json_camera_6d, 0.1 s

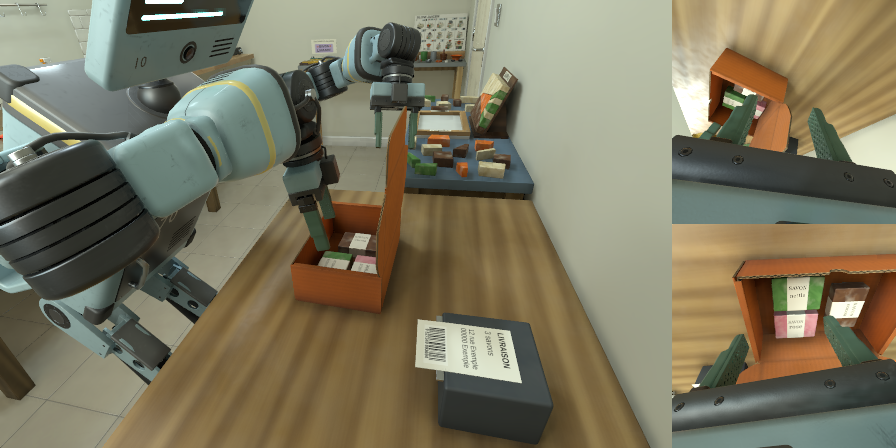R -18 4 605, 26 84 48, 8 -52 85, 87. L 128 -177 795, -3 100 9, 100 3 -1, 60. Base. Camera 438, -5 -86 -51
{"right": {"position": [-0.018, 0.004, 0.605], "rotation": [-0.963, 0.178, 0.201, 0.082, -0.516, 0.852], "gripper": 0.087}, "left": {"position": [0.128, -0.177, 0.795], "rotation": [0.013, -0.087, 0.996, 1.000, 0.028, -0.011], "gripper": 0.060}, "base": [0.000, 0.000, 0.000]}

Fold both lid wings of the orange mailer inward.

{"right": {"position": [-0.028, 0.018, 0.558], "rotation": [-0.940, 0.332, -0.078, -0.247, -0.503, 0.828], "gripper": 0.087}, "left": {"position": [0.153, -0.166, 0.771], "rotation": [0.201, -0.024, 0.979, 0.972, 0.128, -0.196], "gripper": 0.060}, "base": [0.000, 0.000, 0.000]}
